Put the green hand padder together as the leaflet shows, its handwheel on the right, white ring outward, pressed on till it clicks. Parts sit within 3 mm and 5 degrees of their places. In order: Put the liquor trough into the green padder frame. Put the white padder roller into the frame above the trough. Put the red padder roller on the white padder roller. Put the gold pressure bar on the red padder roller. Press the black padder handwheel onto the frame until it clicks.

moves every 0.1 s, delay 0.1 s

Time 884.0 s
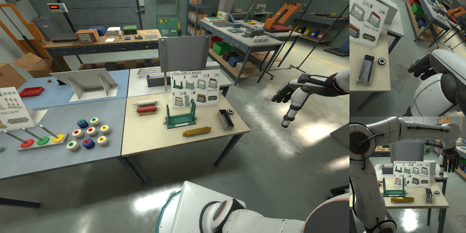C548 R623592344500600499532501595136t521485675i530648677m506649678r482650673l460647646e543530240

hold
B500504500
B500515500
B499530500
B499543500
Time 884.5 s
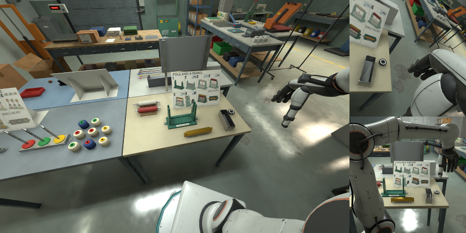C548 R623592344500600499532501595136t521485675i530648677m506649678r482650673l460647646e542530240

B499552500
B499557500
B498558499
B498555499
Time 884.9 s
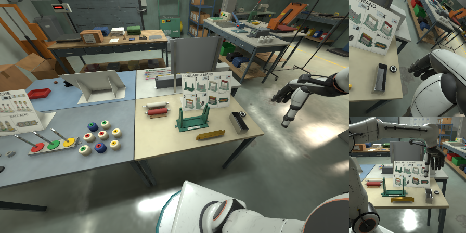C548 R623592344500600499532501595136t521485675i530648677m506649678r482650673l460647646e543530240

R500499499 B499546500
B500535500
B500521500
B500508500
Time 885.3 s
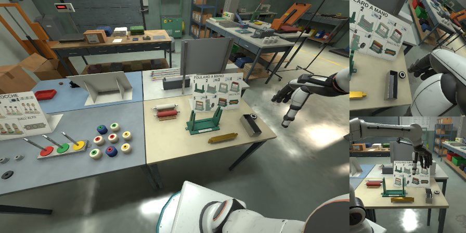C548 R623592344501600499532501595136t521485675i530648677m506649678r482650673l460647646e545530239

hold
hold
hold
hold
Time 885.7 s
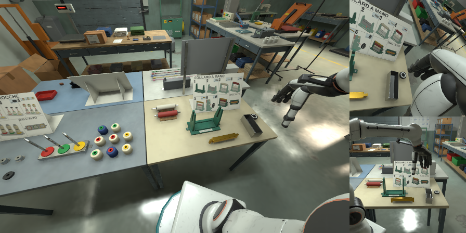C548 R623592344500600499532501595136t521485675i530648677m506649678r482650673l460647646e543530240

hold
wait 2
Ri501500500r500495501
Ri502500500m501500500r500467498l502482507
Ri503500500m502500500r502419471l506440504
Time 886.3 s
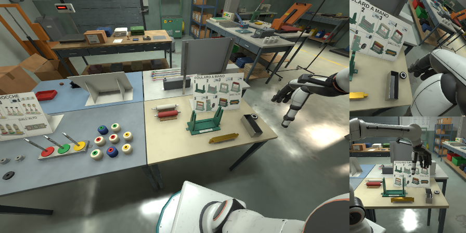C548 R623592344500600499532501595136t521485675i531648677m506649678r482640674l461644648e543530240

Rm503500500r503416436l510412472
Rr503447427l508430436
Ri501500500r501486451l503468439
Rr501499482l501497468
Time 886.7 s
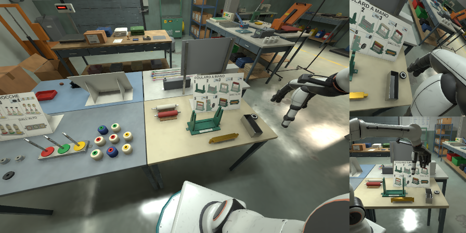C548 R623592344500600499532501595136t521484675i533648677m509649678r485557605l470553606e543530240

Rr500501495l500502490
R501500502t500504501i500493501m500496500r500500497l501502495
R504502508500503500500t500509501i500488501m500491500r500500498
R509505516500506500500t500511501i500486500m500488500
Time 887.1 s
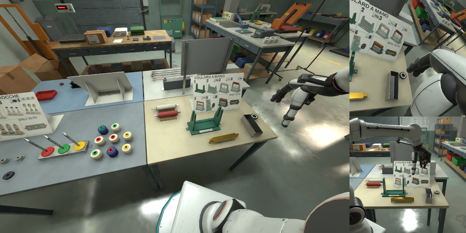C548 R624592346501600499533501594133t522488676i533641678m509645678r486557594l470556585e544530241

R513509525500510500500t500513500i500489500m500488500
R517513532500515500500t500512500i500489500m500488500
R519519537501519500500t500513500i500487500m500488500
R519524537501522499500t500514500i500488500m500488500
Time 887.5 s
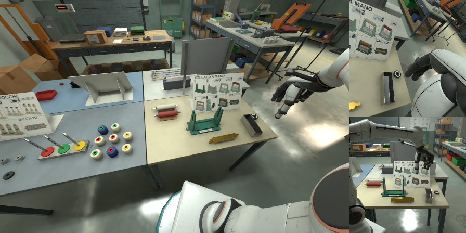C548 R631598359499600498553502585102t522504676i533625678m509629678r486557594l470556585e552530249

R517529534501523499500t500513500i500495500m500488500
R515532530501524498500t500504500i500495500m500495500
R513537525501525498500t500503500m500495500
R511540521501524498500t500504500
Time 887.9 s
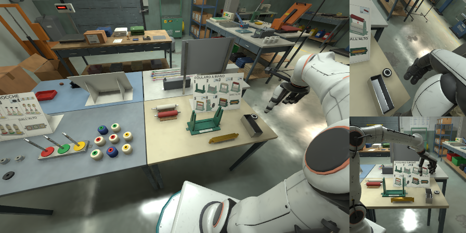C548 R637610371499600499577502564083t522515677i533618678m509619678r486557594l470556585e558531259

R510543518501524498500t500501500
R509545516501524499500t500507500i500496500m500496500r500500499l500500499
R508546515500523499500t500499500i501500500m500499500r501500500l500499500
R508546514500521499500i500501500r500500501
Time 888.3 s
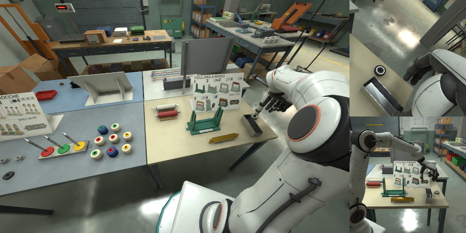C548 R641629379499600500595501532075t522519677i533614678m509616678r486557593l470556584e565535274

R506543511500517499500r500500501
R504537507500513499500l501500500
R502526503500507499500
R500518501
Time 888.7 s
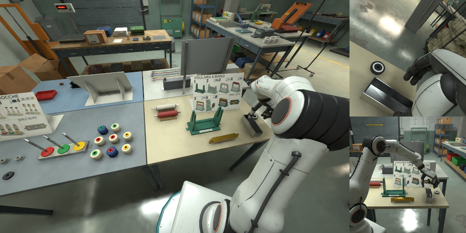C548 R644647384499600500600501509078t522517677i533616678m509616678r486557594l470555585e570543288

R500507499
R500501499
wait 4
R500499498
hold
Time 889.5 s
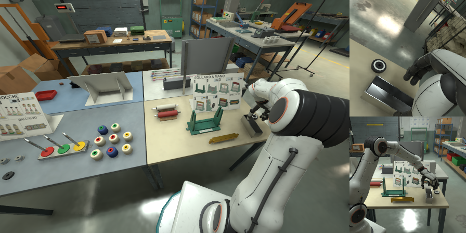C548 R644650384500600500600500509078t522517677i533616678m509616678r486557594l470555585e570544290

R500498498
hold
hold
hold
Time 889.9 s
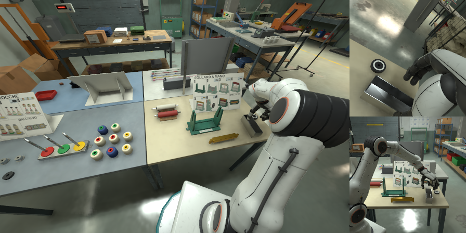C548 R644650384500600500600500509078t522517677i533616678m509616678r486557594l470555585e570544290

R500506500500501499500
R501513501
R501518501
R501519501501500499500
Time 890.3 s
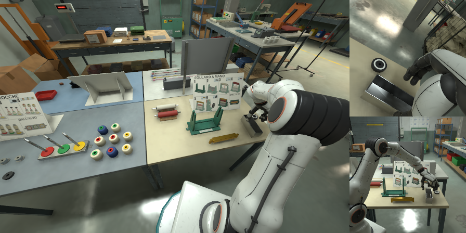C548 R644654385501600500600499508078t522517677i533616678m509616678r486557594l470555585e571545292

R501520500
R500519499
R500516499
R500511499
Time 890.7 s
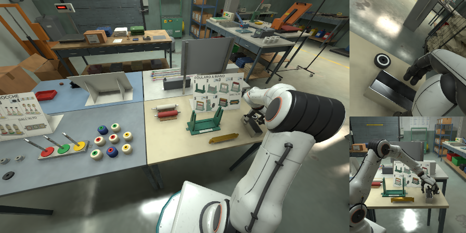C548 R645663385501600500600499508078t522516677i533616678m509616678r486557594l470555585e572548295

R500505499
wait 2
Rt500503500i500497500m500497500
Rt500509500i500492500m500492500
Rt500512500i500488500m500488500
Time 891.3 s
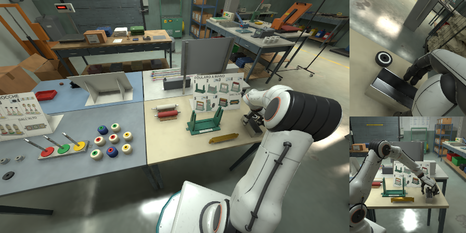C548 R645665385502600500600498508078t522517677i533616678m509616678r486557594l470555585e573549296

Rt500511500i500488500m500488500
Rt500501500i500499500m500499500
Rt500510498i500496499m500496498r500501497l500501498
Rt501522495i499491498m500491496r500500496l501500496
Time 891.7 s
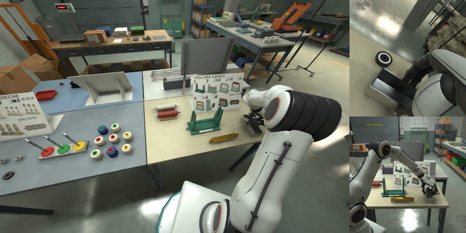C548 R645665385502600500600498508057t522527677i533605678m509605678r486557594l470555585e573549296

Rt502533492i499483497m500483495r500500496l501501496
R500499499r500500496l501501496
Rt502531493i498483497m499483496r500500496l501501496
Rm499484496r500500496
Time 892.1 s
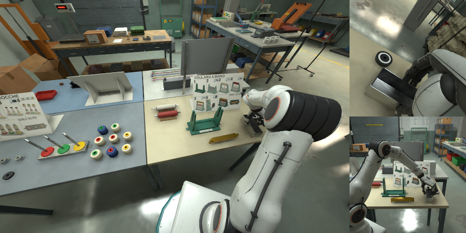C548 R645665385502600500600498508052t522530676i534603678m509603677r486557589l470557580e573549296

Rr500501496l500501497
Rt503532492r500501496l500501497
R499498499
R499490499r499501496l500501497
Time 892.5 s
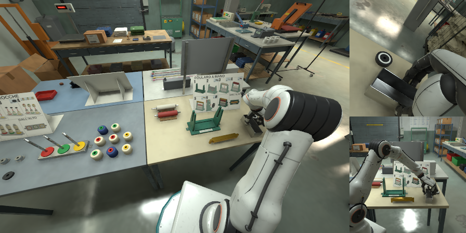C548 R645665385502600500600498508052t521530676i533603678m509603678r486558584l470558576e573549296

R499480499
R498469500500499500500
R493462500500496500500r500502498l500501499
R483459500500490500500
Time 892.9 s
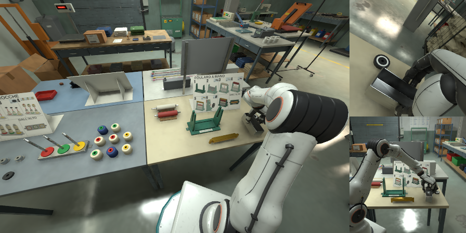C548 R644658385502600500600498509052t522530676i533603678m508603678r486558581l469559573e571546293

R474457500500484500500
R468456500500480500500
R466457501500477501500
R465458501500475501500
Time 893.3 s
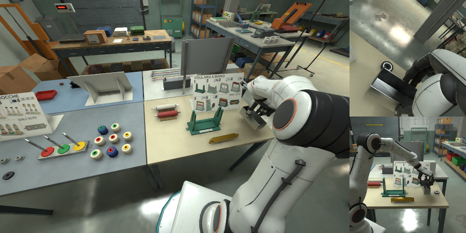C548 R634640385502600501595498530052t522530676i533603678m508603678r486560580l469559573e564538281

R463460501500473501500
R460462501500472501500
R457465501500471501500
R455470501500470501500
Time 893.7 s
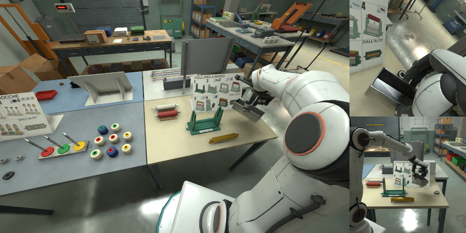C548 R618623386502600500576498565052t522530676i533603678m508603678r486560580l469559573e558533267

R452475501500470501500
R450481501500471502500
R447486502500471502500
R446493502500472502500
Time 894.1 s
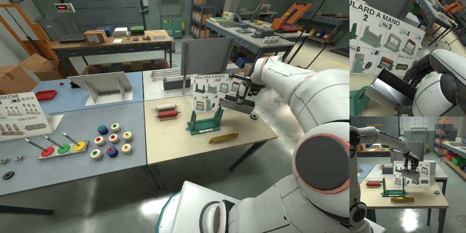C548 R597613387503600500540499592052t522530676i533603678m508603678r486560580l469559573e554531258

R446498502500474502500
R446501501500476502500
R447502501500478502500
R454505501500482503500
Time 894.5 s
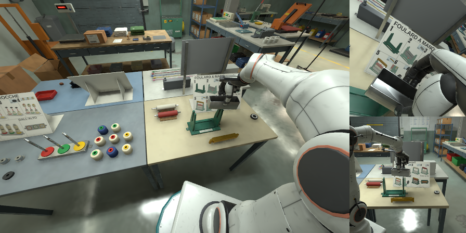C548 R574612387503600500501500600052t522530676i533603678m508603678r486560580l469559573e552530255

R465509501500487503500
R479513500500492502500
R490513500
R497508499
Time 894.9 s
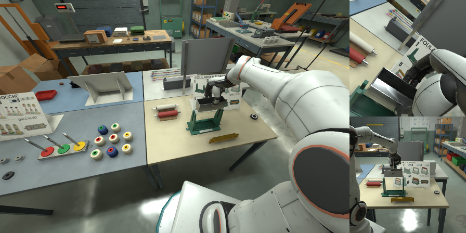C548 R558616388502600500479500598052t522530676i533603678m508603678r486560580l469559573e552530256

hold
hold
hold
R503504497501499501500
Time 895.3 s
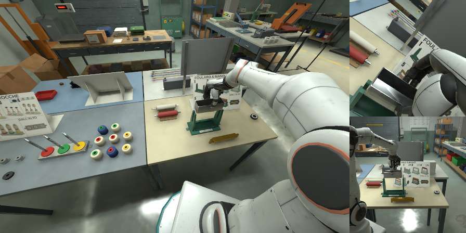C548 R557618388501600500479500598052t522530676i533603678m508603678r486560580l469559573e552530257

R505508495
R504512496
R501514498
R500521499
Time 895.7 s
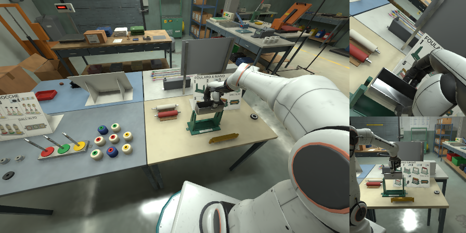C548 R558622387500600501478499598052t522530676i533603678m508603678r486560580l469559573e552530257

R500527499
R501535498
R501540498
R501543498
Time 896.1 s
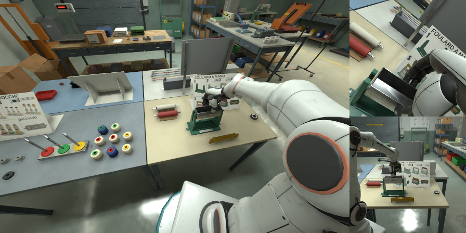C548 R558637387500600501478499598052t522530676i533603678m508603678r486560580l469559573e553531263

R501542498t501532492r499501499
R501537498
R501532498
R501522499
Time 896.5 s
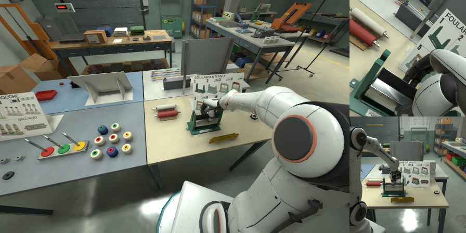C548 R558655387500600500478499598052t521530676i533603678m508603678r485560579l469560572e555534271

R500514499
R500508499
R500507498
R500504498
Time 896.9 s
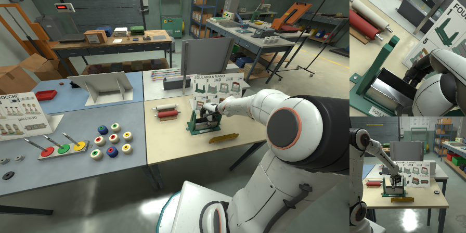C548 R558662387500600501478499598052t521530676i533603678m508603678r485560579l469560572e555535275

hold
R501500498500500499500
hold
hold
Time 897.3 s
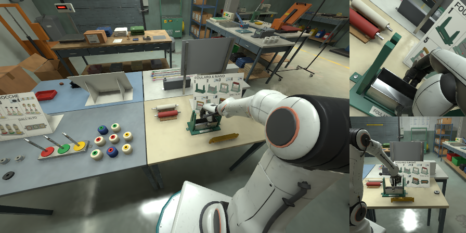C548 R558662387500600501478499598052t521530676i533603678m508603678r485560579l469560572e555535275

R500500498
R499499498
hold
hold
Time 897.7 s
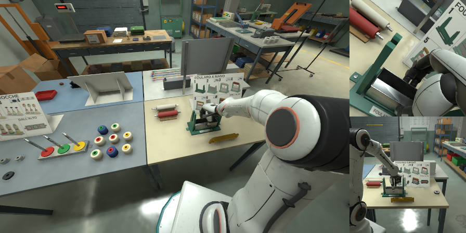C548 R558662387501600501478499598052t521530676i533603678m508604678r485560579l469560572e555535274

Rt502524495i499488498m500488497
Rt500508499i500496499m500496499
Rt500499500i500501500m500501500
Rt500499500i500501500m500501500
Rt500498500i500502500m500501500
Rt500498500i500502500m500502500
Rt500494500i500505500m500505500r500499502l500499502
R500498499t500493500i500507500m500508500r501496504l500500504
R500490500i500505500m500505500r500498509l500498505
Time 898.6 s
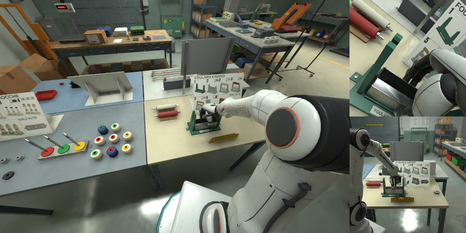C548 R558662387501600501478499598063t521525676i533609678m508609678r485560580l468559573e555534274

R500480500r500499506l501497508
R500469500r500500504
R500461500r500500503l501500504
R499456502r500500503l501500502
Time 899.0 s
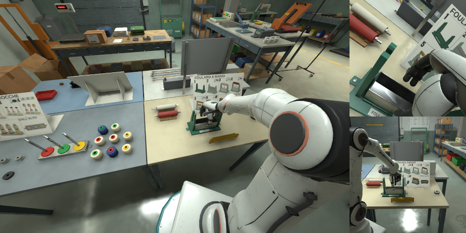C548 R558652387501600501478499598071t521521676i533612678m508613678r486558588l469556582e554532268

R495457505t500503500i500498500m500497500r500500506l501499503
R486465515i500499500m500498500r500500504
R477476526t501513499i500494500m500494499r500500501l501500499
R470491534t500503500i501496500m501497500r500500501l501500500
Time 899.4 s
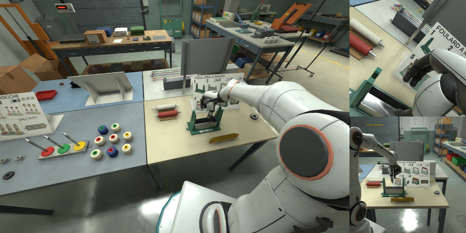C548 R555637390501600501479499598067t521522676i533611678m508611678r486557593l470555584e553532265

R465504538t501509499i500494499m500494499r500500499l500500499
R464511539500500501500t500496501i501500500m501500500r500500501l500500501
R463511538i500501500m500501500
R461511536
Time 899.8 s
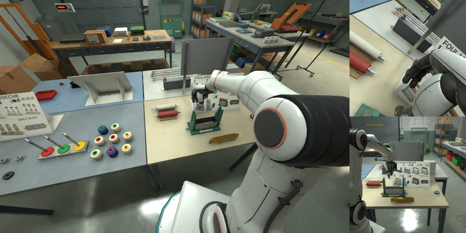C548 R539638408501600499479501598056t522529676i534607678m509606677r486557593l470555584e549538283

R460511534
R458511531
R455511529501500501500
R452510524
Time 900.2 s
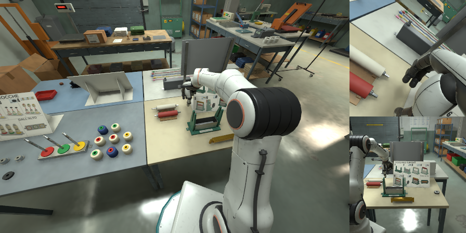C548 R520643423501600499479501598061t521526677i534608678m509608678r486557593l470556584e543546297

R451509519
R449507513
R447508510
R453511507
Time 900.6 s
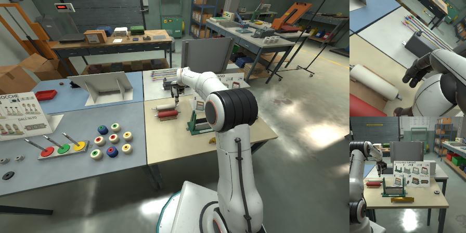C548 R501647431501600498479502598061t521526677i534608678m509608678r486557593l470556584e536552303

R461515505501500501500
R476516503
R489515501
R498509499
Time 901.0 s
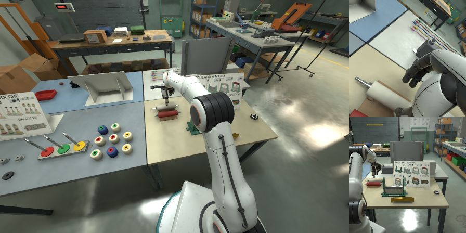C548 R485653433501600498479502598061t522526677i534608678m509608678r486557593l470556584e529559309

hold
hold
hold
hold
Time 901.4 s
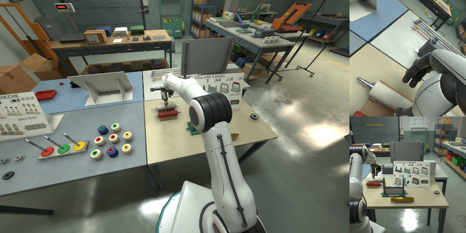C548 R484656434500600499479501598061t522526677i534608678m509608678r486557593l470556584e528560309

hold
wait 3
R502507499
R503515499500501499500
R502522499
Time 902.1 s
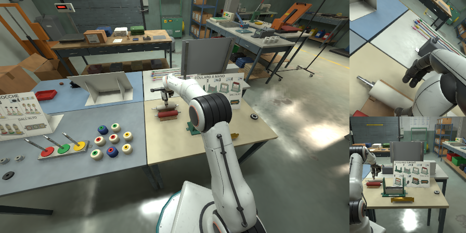C548 R484660434500600499480501598061t522526677i534608678m509608678r486557593l470556584e528561310

R501521499
R501519498
R501515498
R501508499
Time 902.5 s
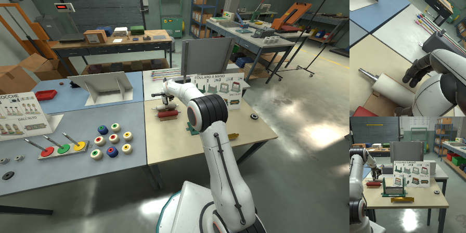C548 R484668434501600499480501598061t522526677i534608678m509608678r486557593l470556584e527563312

hold
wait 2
Rt500504500i500497500m500497500
Rt500509500i500492500m500492500
Rt500513500i500488500m500488500
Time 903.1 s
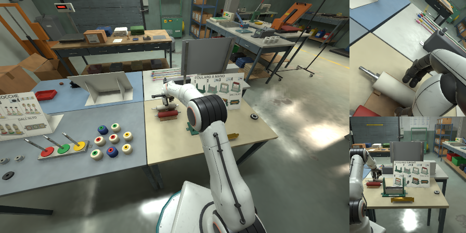C548 R485669434501600499480501598060t522526677i534607678m509608678r486557593l470556584e527564312

Ri500489500m500489500
Rt500508498i499497499m500497499r500500499l500500499
Rt501518495i499493498m500493497r500500496l500501497
Rt502530490i498487496m499488495l501501496
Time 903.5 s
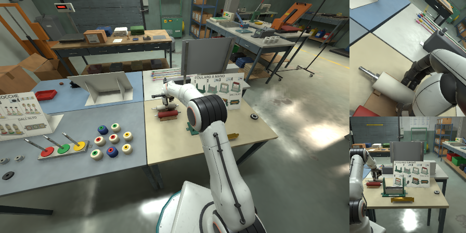C548 R485669434501600499480501598040t522536677i534597678m509597678r486557593l470556584e527564312

Rt503531490i498485496m499486495r500500496l501501496
Rt503531490i498484496m499484495r500500496l501501497
Rr500500496l501501497
Rr500501496l501501497
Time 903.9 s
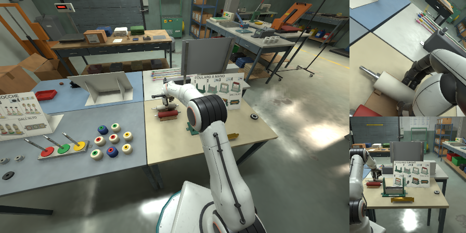C548 R485669434501600499480501598037t521539676i533597677m509597677r486557588l470557579e527564312

Rr500501496l500501497
hold
Rr499501496l500501497
hold
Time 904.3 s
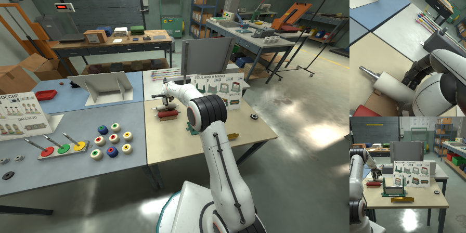C548 R485669434501600499480501598037t521539676i533597677m509597677r486558584l470558576e527564312

R500497499r499501497l500501497
hold
Rr500502498
hold
hold
